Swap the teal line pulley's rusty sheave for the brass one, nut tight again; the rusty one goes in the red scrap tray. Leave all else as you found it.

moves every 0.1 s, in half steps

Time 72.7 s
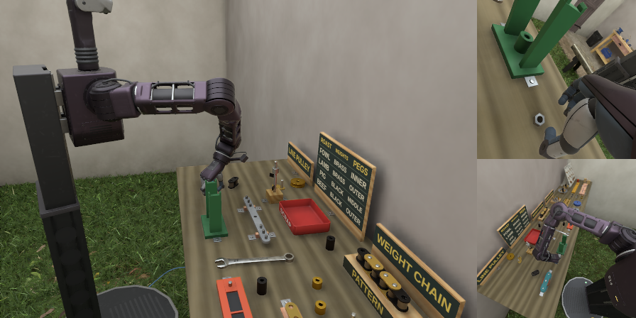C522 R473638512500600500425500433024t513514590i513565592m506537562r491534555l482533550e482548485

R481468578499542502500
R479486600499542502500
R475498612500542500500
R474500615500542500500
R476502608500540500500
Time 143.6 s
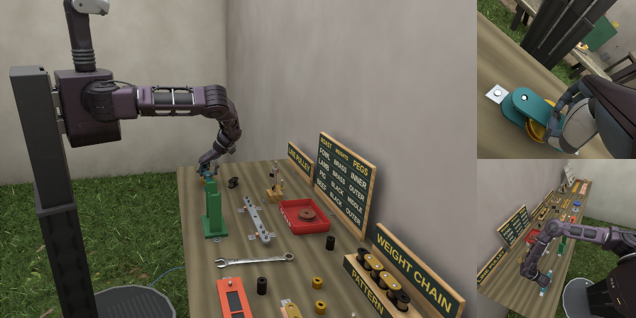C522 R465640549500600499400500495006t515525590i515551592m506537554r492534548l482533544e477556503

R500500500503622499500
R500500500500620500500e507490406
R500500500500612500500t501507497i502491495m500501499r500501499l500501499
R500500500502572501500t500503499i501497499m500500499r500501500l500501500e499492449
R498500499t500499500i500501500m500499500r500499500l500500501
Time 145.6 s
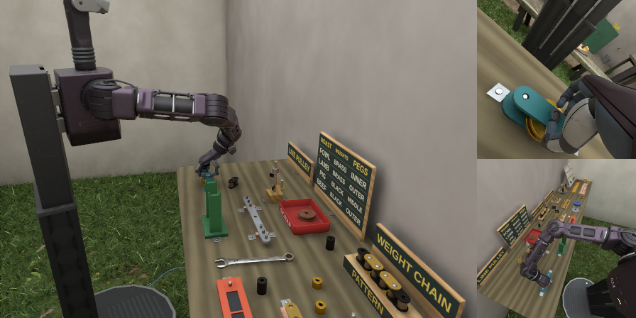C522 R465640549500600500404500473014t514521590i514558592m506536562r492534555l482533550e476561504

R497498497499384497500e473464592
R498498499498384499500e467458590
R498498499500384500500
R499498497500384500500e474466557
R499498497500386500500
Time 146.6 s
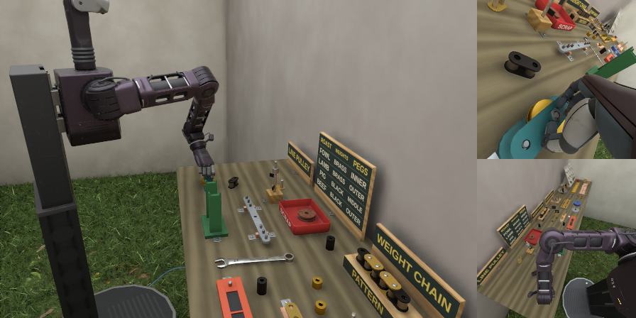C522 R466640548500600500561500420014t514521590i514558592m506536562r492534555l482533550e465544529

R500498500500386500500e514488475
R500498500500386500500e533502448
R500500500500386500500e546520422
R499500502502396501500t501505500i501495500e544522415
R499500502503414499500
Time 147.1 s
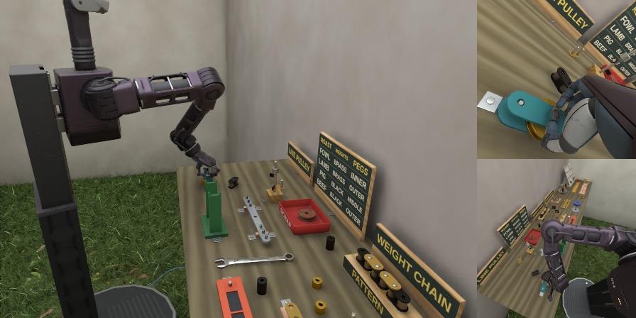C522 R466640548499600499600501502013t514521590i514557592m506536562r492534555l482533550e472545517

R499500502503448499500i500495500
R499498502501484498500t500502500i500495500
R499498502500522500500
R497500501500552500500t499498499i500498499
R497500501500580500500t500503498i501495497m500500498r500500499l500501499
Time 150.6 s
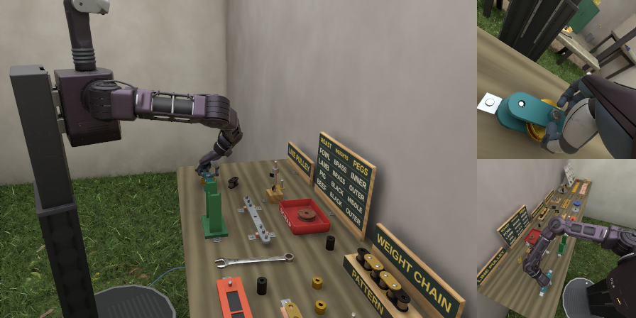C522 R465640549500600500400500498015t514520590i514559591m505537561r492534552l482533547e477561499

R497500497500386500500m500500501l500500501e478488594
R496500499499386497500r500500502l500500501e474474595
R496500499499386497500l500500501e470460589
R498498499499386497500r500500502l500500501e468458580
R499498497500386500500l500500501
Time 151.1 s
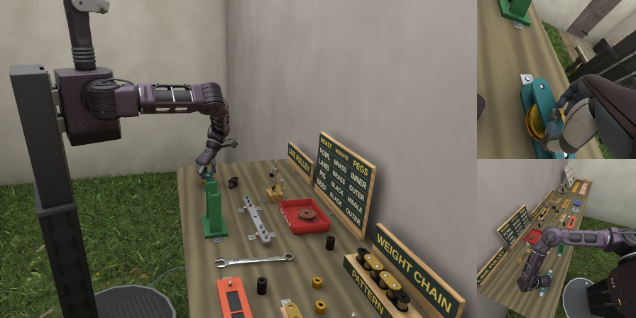C522 R465641549500600500445500417015t514520590i514558591m505537562r492534554l482533548e471555520

R499498497500388500500r500500501l500500501
R499498497500388500500
R498498499501386498500l501500501e478462535
R498498499498388499500
R498498499498388499500
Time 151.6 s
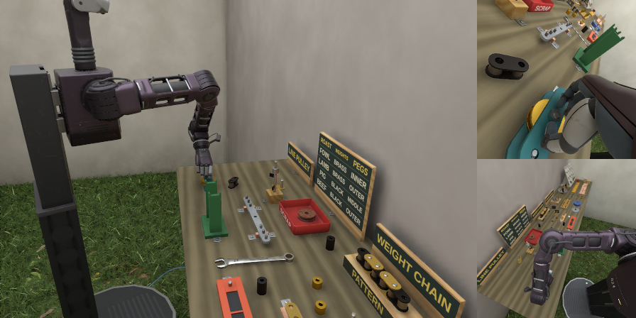C522 R465640548500600500536500407015t514520590i514558591m505537562r492534555l482533550e466547528

R498500499500388500500
R500500500500388500500e506480487
R500500500500388500500e522500465
R500498500500388500500e539510437
R499500502502386501500e546522416
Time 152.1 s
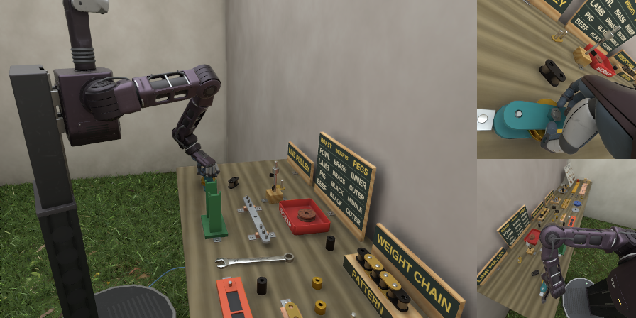C522 R466641548499600499597500475015t514520590i514558591m505537562r492534555l482533550e469544523

R499498502503398499500t501505500i501495500e538514422
R499500502503416499500e527504435
R499498502503444499500
R499498502500472500500i500495500e508500475
R499498502500492500500t500501500
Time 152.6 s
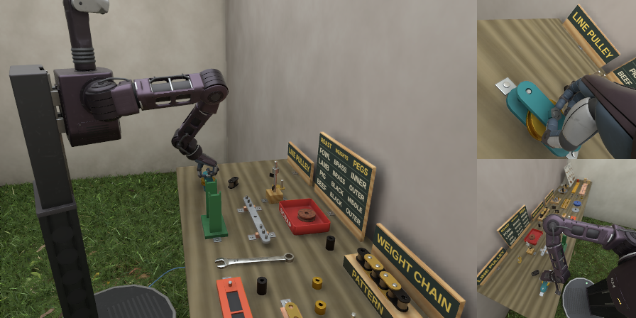C522 R466640548500600500594500535008t515525590i515553592m505537562r492534555l482533550e475545510

Rt500498500i499500500
Rt500501499i501497498m500500499r500500499l500500499
R497500501500504500500t500506497i501493496m500500497r500500497l500500498
R497500501500524500500t501509496i502490495
R497500501500550500500m500500497l501500498
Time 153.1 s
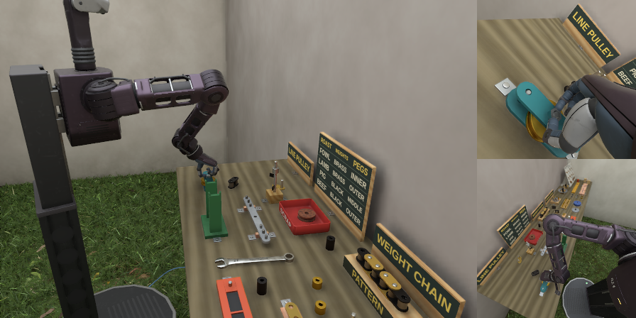C522 R466640548500600500595500531006t515526590i515551591m505537560r492534553l482533548e475546510

R496500499500582500500t501510496i502489495m500500497r500500498l501500498e487516540
R496500501501604498500r500500498e478518556
R496500501501620498500m500500497r500500498l500500498e475510559
R496500501500624500500r500500498l500500498e475506553
R496500501500624500500e478504543
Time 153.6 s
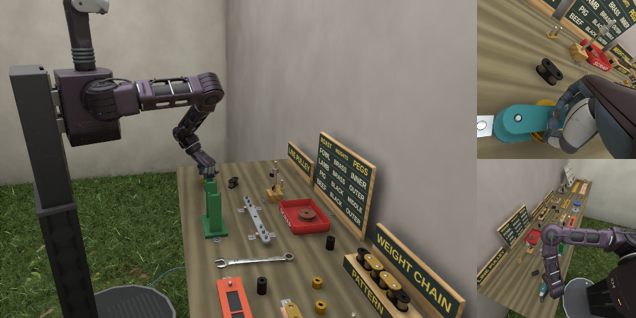C522 R466640548500600500586500449006t515526590i515551591m505537556r492534551l482533546e470549521

R496500501500622500500m500500498r500500498l500501498
R496500501500622500500
R496500501500622500500e494510511
R497500501500620500500m500501498r500501499l500501499e499508502
R497500503500622500500
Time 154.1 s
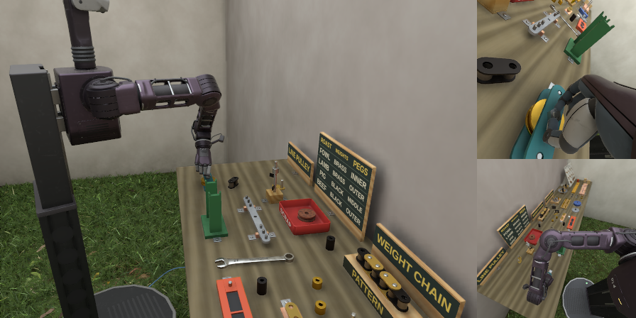C522 R465640548500600500501500400006t515526590i515551592m505537553r492534549l482534544e468551525

R497500503500622500500
R497500501500622500500
R497500501500622500500r499501499e526516445
R499502502500622500500
R499502502500622500500
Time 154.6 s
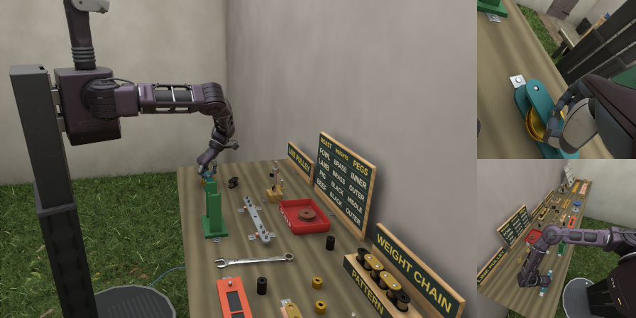C522 R465640549500600500415500447006t515526590i515551592m505538552r491535548l482535543e473556514

R499502502501616498500t501508497i502492496e528514406
R500500500500574500500t500503499i500497499
R498500499t500499500i500501500
Rt500496500i499503500
R497502501501496498500t500494501i499505499
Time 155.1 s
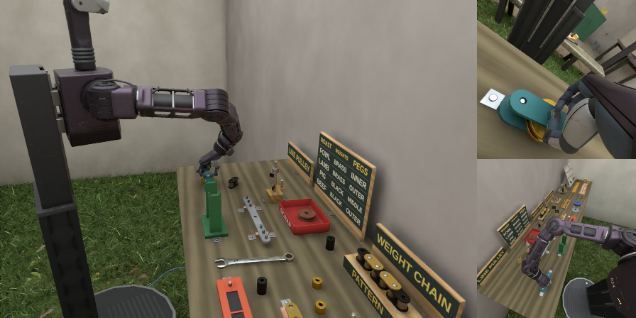C522 R465641549499600500400499498008t514524590i515552592m505538552r491535547l482535543e477558502

R498500499t499494500i499507499m500499504r500499504l500500502
Rt500498500m500498506r500499503l500499503
R496498499500500500500i500502501m500499507r500499506l501498505
R496500499500488500500i500500501m500500506l500499504
R496500501500466500500m500500504r500500504
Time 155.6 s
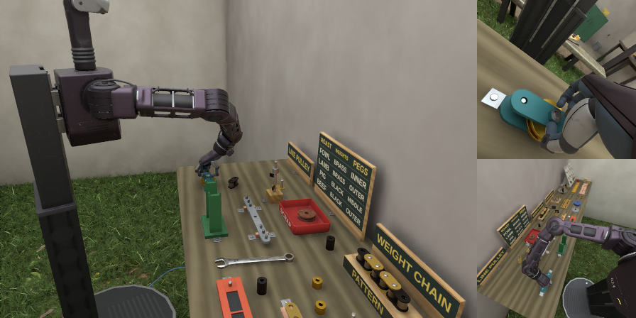C522 R465641549500600500400500495015t514520590i514558592m505536559r491534553l482533548e477558502

R497498501500438500500m500500503
R496498501500416500500l500500501
R496498499500404500500r500500501
R496500499501398498500e476482570
R498498499499406497500t500505500i500495500l501500501
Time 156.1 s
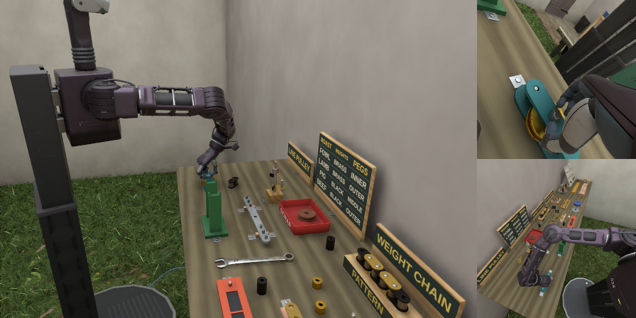C522 R465641549499600501425500434015t514520590i514558592m505536562r491534555l481533549e473557515

R498498499499420497500e477472552
R496498499498446499500i500495500
R498498499500478500500i501494500
R498500499500512500500t500497500
R498500499500538500500t500498500
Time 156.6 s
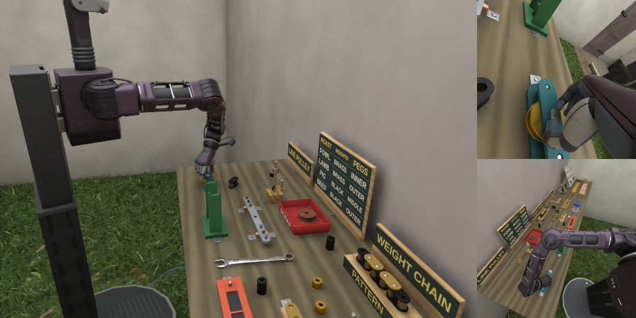C522 R465641549500600500454500411008t514524591i515551592m505536562r491534555l482533550e470554522

R497500501500550500500t501506497i501493496m500500499r500500499l500500499
R497500501500550500500t502516493i503487490m500500497r500500497l500500498
R499500502500546500500t502521489i504482486
R499498502500542500500t502519490m500500497l501500498
R497498501500542500500t502521489i505480486m500500497r500500498l501500498
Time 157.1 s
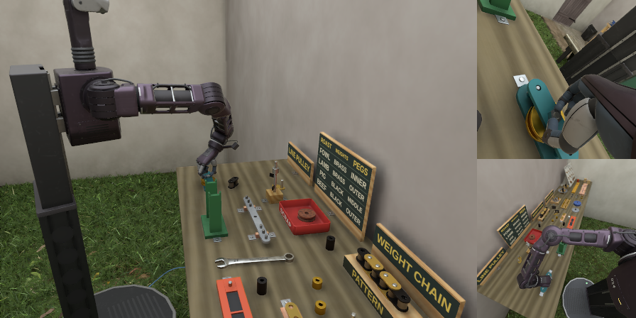C522 R465641549500600500423500436006t515525590i515551592m505536559r491534553l482533548e473556516

R497498501500542500500i505479485r500500498
R498500499500542500500m500500497r500500498l500500498
R498500499500540500500r500500498l500500498
R498500499500542500500
R498500499500542500500m500500498r500501498l500501498
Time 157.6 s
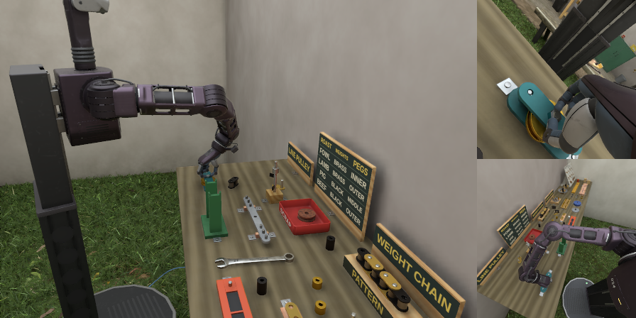C522 R465641549499600500406500466006t515525591i515551592m505536556r492534550l482533545e475556510

R498500499501542498500
R498500499501542498500
R498500499500542500500m500501499r500501498l500501499e510510457
R497500501500540500500e508516454
R499500502500542500500
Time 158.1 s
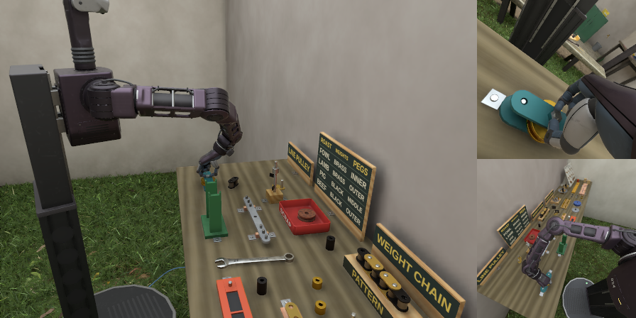C522 R465640549500600500400500500006t513525591i515551593m505537554r492535548l482535543e477557501

R499500502500542500500
R499500502500542500500
R499500502500542500500
R499500502500542500500
R499502504500542500500
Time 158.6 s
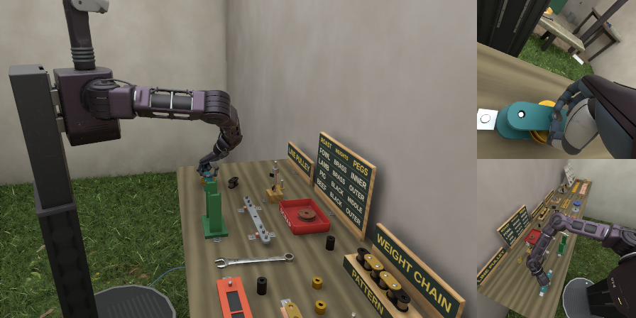C522 R465640548500600500406500534006t510525591i515551593m505537553r492535547l482535543e478557492

R501502504500544500500t508520488i504480485m500500499r500501499
R501502504500544500500
R501500504500534500500t505511495i501488493
R501500504501514498500t501500500i499500500m500500501r500499500
R503500505501502498500t501498500i500502500m500500501
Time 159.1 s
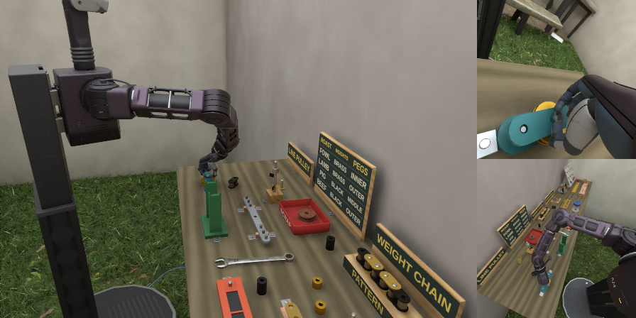C522 R465640548500600500419500558007t507525591i515551593m505537553r492536547l482535543e479555487

Rt501495500i500504500
Rt502492500i500508499m500500502r500500501l500500501
Rt504495500i499508499m500500505r500499503l500500503
R496500499t504499500i499504499r500499506l501498504
Rt504502499m500500505l500499503
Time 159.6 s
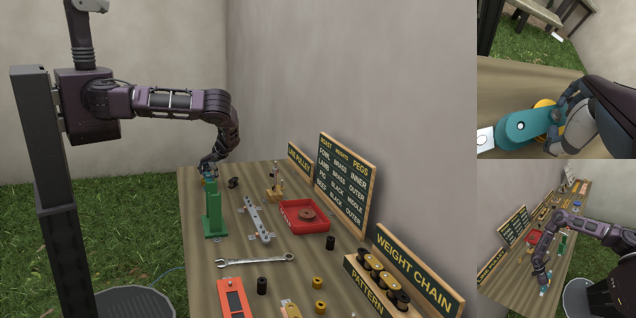C522 R466641549500600500419500558018t511518591i514560592m505537557r492534550l482535545e479555487

Rt503502500i500498500m500499504l501498503
Ri500499500m500499504r500500502l500499502
Rr500500502l501499502
hold
Rr500500502l500500501
Rl500500501
hold
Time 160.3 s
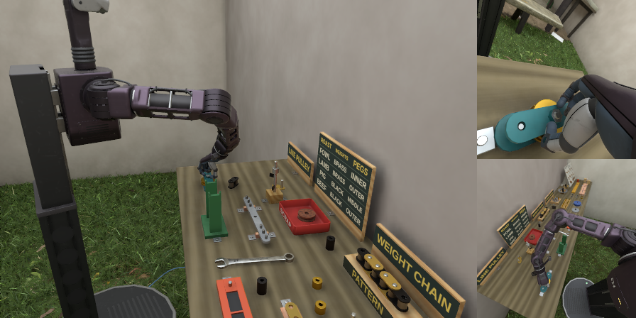C522 R466641549500600500418500558014t514521591i514559592m505536562r492534555l482533550e479555487

R496496501t500495500i500504500
R496484501
R498472499500498500500t499495500i499505500
R498460493507494498500t499489504i499514506
R495458488514490496500t499486510i498520512
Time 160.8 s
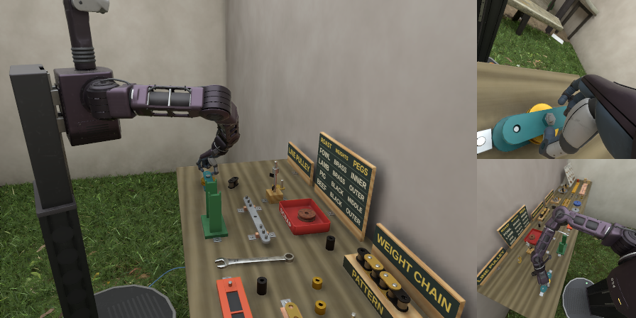C522 R465635548501600503417499556029t513512593i513569596m505536562r492534556l482533550e479552485

R495460482521486492500t500481513i500522511
R497464478526480491500t502482509
R496466473528478490500t500489503
R496468472530478491500t499495500
R496470473530478491500
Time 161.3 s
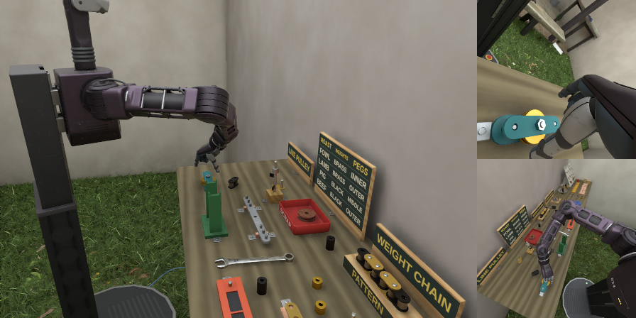C522 R465627543506596526409494541058t513492604i513588604m505536562r492534556l482533550e477550471

R496470473530478491500t499499500
R496470473528478490500
R496468473528478490500
R496470473528478492500
R498470474530480493500
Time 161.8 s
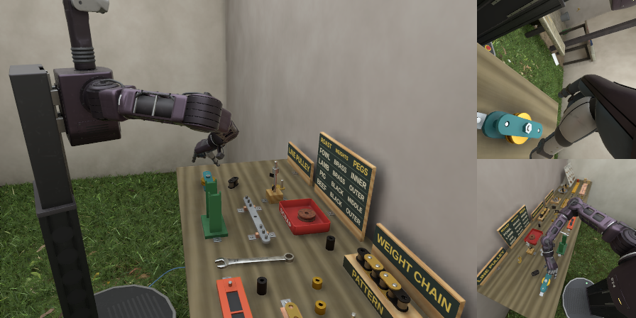C522 R465619537506587550403494522058t513491604i513587604m505536562r492534556l482533550e473552456

R497474476528480492500
R498476480524482491500
R498482487519486493500
R499488491512490495500
R497494495
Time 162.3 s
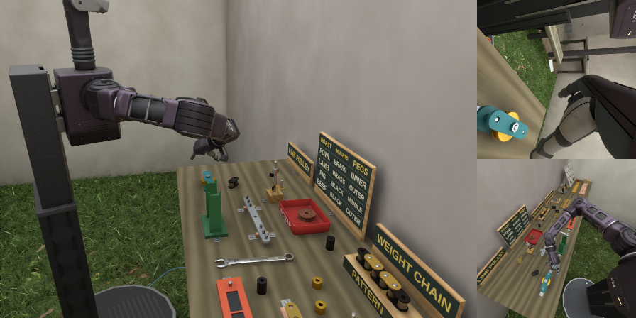C522 R465614533503577564400497509058t513491604i513587604m505536562r492534556l482533550e469554448

hold
hold
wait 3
R499500504
hold
hold
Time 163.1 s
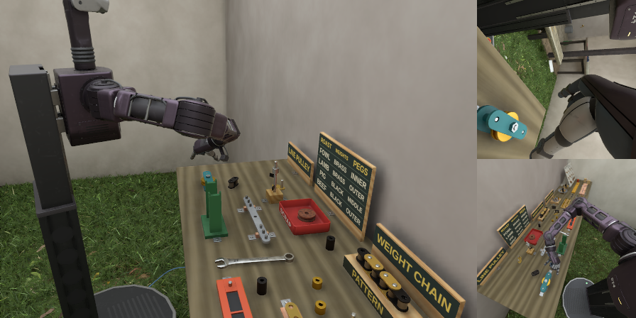C522 R465614533503577564400497509058t513491604i513587604m505536562r492534556l482533550e469554448

hold
R498502506496500501500t500505501i500495501
R500508513487498500500t500509498i499489496
R500516525477498501500t500512493i500488492
R502522534468496500500t500511488i500488486
R500526540462494501500t500510488i501490490
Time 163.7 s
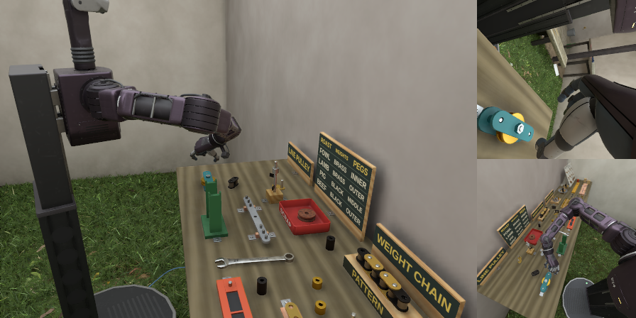C522 R465617537502584554400497508038t513504599i513573597m505536562r492534556l482533550e473553456

R499530542458494499500t501511492i501490494
R499530542458494499500t501512496i501490498
R500530540458494499500t501510498i500495499
R500526534460494500500t500504499i500495500
R497526528463496499500
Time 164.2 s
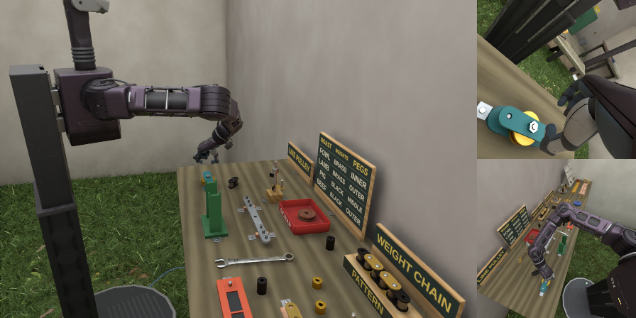C522 R465625545499598522400499503018t514518590i514561591m505536562r492534556l482533550e479551481

R498534527469496499500
R497544522475496498500t500501500
R497544516481498500500
R498536508485498500500t500503500
R499520502i501496499r500500499
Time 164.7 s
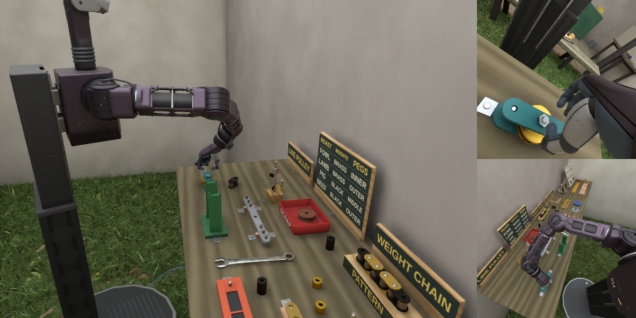C522 R465634549499600502400499501016t514519590i514559592m505536562r492534556l482533550e478555497

Ri500499500r499500500
Rr499500500
R496498501r500500501
Ri500501500
hold
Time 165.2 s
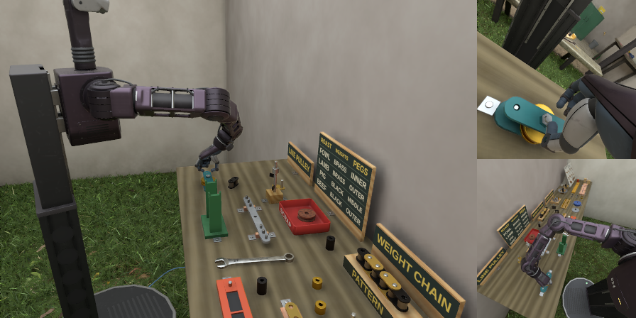C522 R465635549500600501400500500014t514521590i514558592m505536562r492534556l482533550e478556498

R497504501
R497516501498500499500
R498526499r500500499
R498528499
R497522501
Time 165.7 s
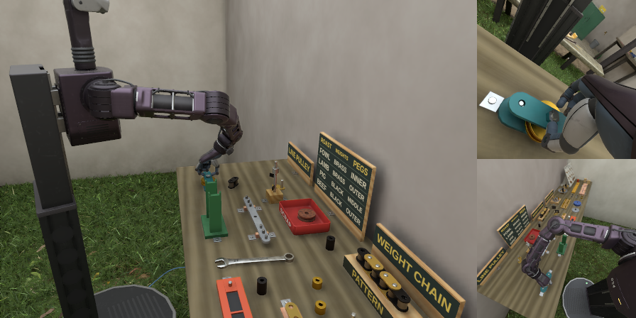C522 R466640549500600500400500500014t514521590i514558591m505536562r492534555l482533550e477559499

hold
hold
hold
Rt501505500i501495500
hold
hold
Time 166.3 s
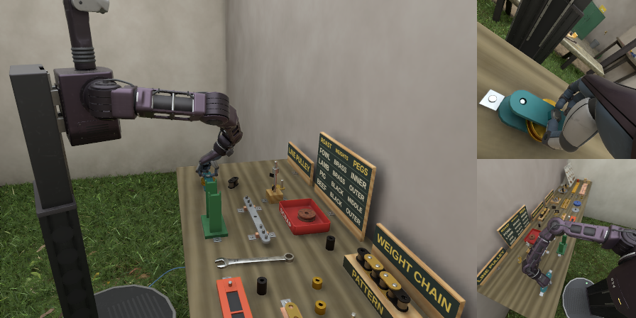C522 R465641549500600500400500500008t514524590i515554591m505536562r492534555l482533550e477560500

Rt500499500i500495500
Rt500497500i500495500
Ri500495500
Rt501504499i501496498
Rt502514494i503488492m500500498r500500498l500501498
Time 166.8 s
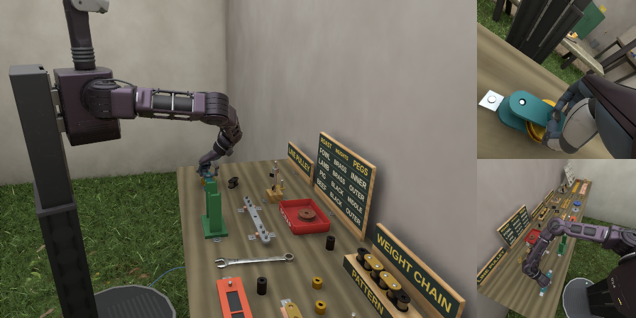C522 R465641549500600500400500500007t515524590i515550592m505536562r492534555l482533550e477560500

Rt503522488i505482486m500500497l501500498
Rt502522487i503480484r500500497
R499500497500502500500t502524486i501478483m500500497l501500498
R497500501500506500500m500500497r500500498
R497500501500514500500r500500498l500500498
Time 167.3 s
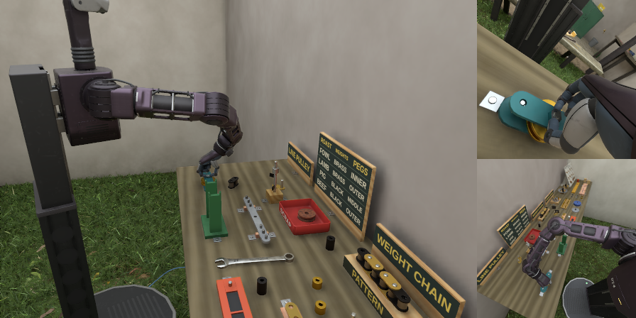C522 R465640549500600500400500503005t513526591i516551592m505536558r492534552l483533547e477560499

R497500501500522500500m500500497r500500498l500500498
R499500502500528500500
R499500504500534500500t505522486i504479484m500500497r500500498l500500498
R499500504501536498500
R499500504501538498500t507521487i504479485m500501498r500501498l500501499
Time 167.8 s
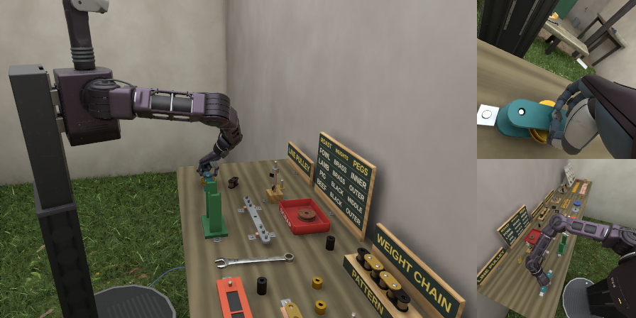C522 R465640548500600500404500528005t510526591i516551592m505536554r492534549l482533544e478559494

R501500504500536500500i504480485l500501499e503488478
R500500506500534500500i504480486
R500502506500526500500t505511495i501489494
R501500504500512500500t498500500i501500500m500499501r500499501l500499500
Rt498498500i501502500
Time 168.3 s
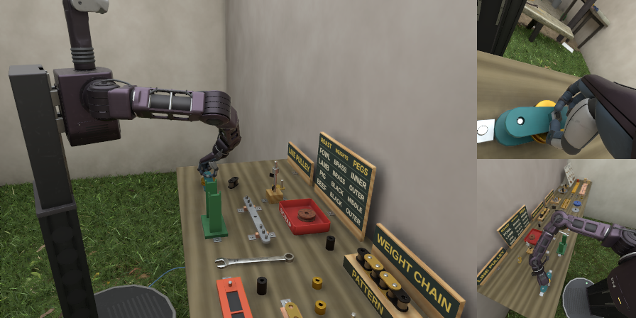C522 R465640549500600500411500545006t511525591i515551592m505537554r492534549l482533543e479557490

R501500504500498500500t498495500i500504500
Rt499492500i499508499m500500502r500500501l500500501
R498500499t502495499m500500505r500500503l500500503
Rt504499500i499504500m500500505l501499503
Ri499501500m500500505l501500504
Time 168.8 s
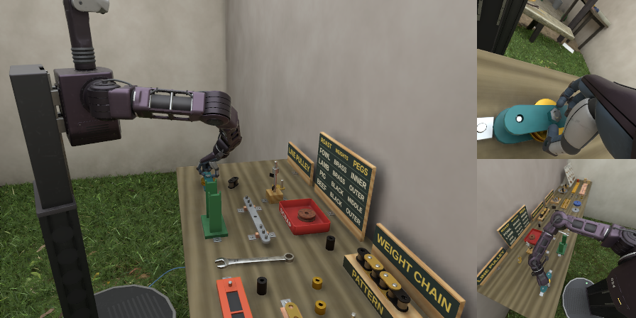C522 R466641549500600500411500545016t512519591i515559592m505536559r492533552l482532546e479557490

Rm500500504r499501503
Rl500500502
R496498499t501501500r500500503
Rl500500501
Rl500500501
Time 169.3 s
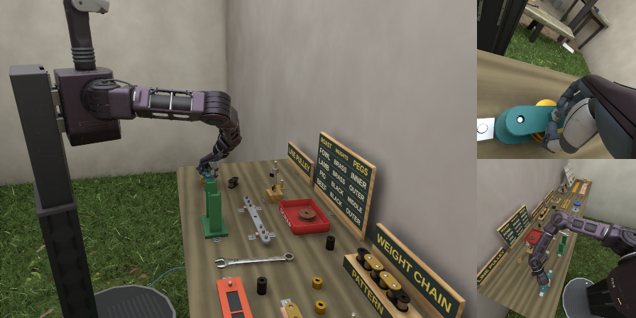C522 R466640549500600500411500545014t514521591i514559592m505536562r492534555l482533549e479557490

hold
R497500501l500500501
R497500501500496500500t501504500i501495500
R497500501500480500500
R497500501500464500500t501504500i501495500
Ri500495500
R497500501501494498500t500502500i500495500
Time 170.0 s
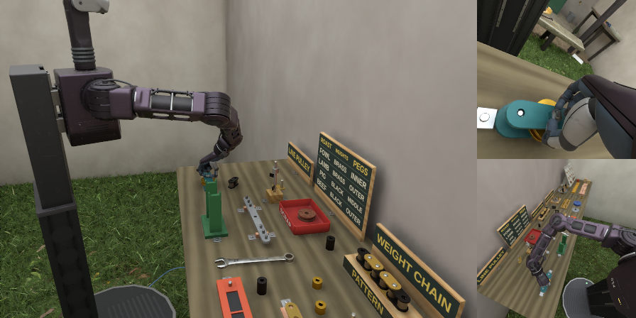C522 R466641549500600500405500530008t515525591i515553592m505536562r492534555l482533550e478558493

R497498501501514498500t499497500i500495500
R498498499500526500500t500502498i501496498
R497498501500532500500t501513493i503488492m500500498r500500498l500500498
R499500502500536500500t503522488i505481485m500500497l501500498
R500500500500538500500t503522487i504479484r500500497
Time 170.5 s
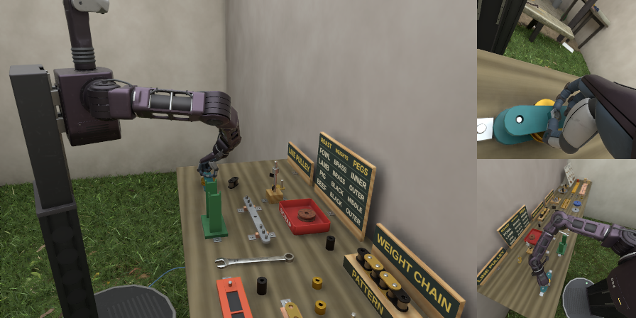C522 R466641549500600500412500548006t514525590i518551592m505536560r492534554l482533549e479557489

R498498499500538500500t503523486i502478483m500500497l501501498
R499500502500540500500m500500497r500500498
R501500503500536500500t505518490i503482488m500500498l500500499
R501500504500522500500t503506497i501493496m500500501r499500500l500499500
R501500504501508498500t502498500i500501500m500500502r500500501l500499501
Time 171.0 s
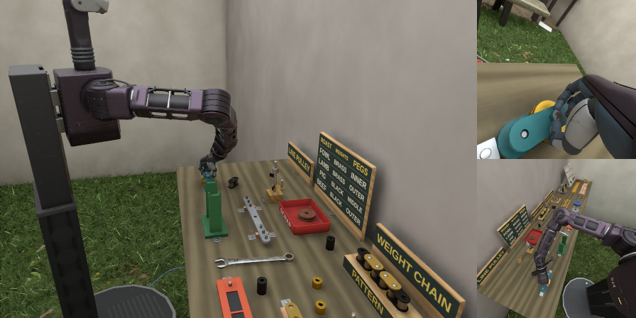C522 R465640548500600500429500570005t509526590i516551592m505536557r492533552l482533547e479554484

R501500504501500498500t502496500i499503500
Rt501494500i499505500
Rt502493500i499508499m500500502r500500501l500500501
Rt502498500i498505499m500500503r500500502
Rl500500501
